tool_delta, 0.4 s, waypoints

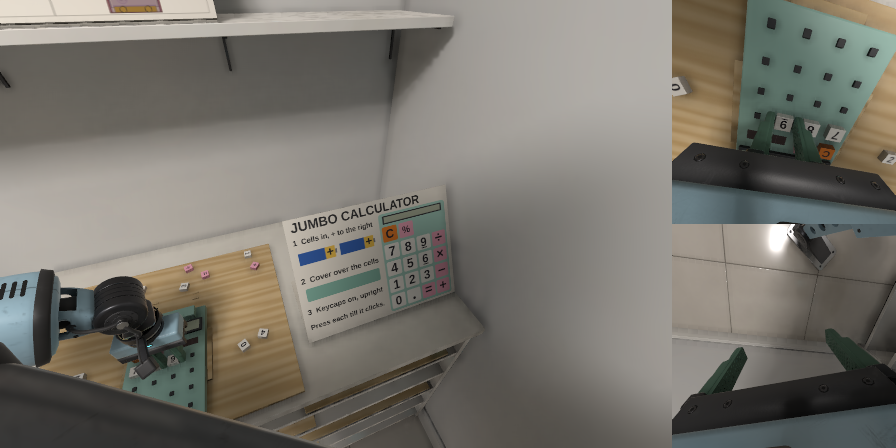R 333 994 -144, 0 100 1, -64 0 77, 110. L -353 600 248, 1 100 0, -94 1 -35, 26. Base. Head 12 41. Camera 1439, 0 66 76, 100 0 0

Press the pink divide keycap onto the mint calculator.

R500500500 L478499477500499497512 B500500500
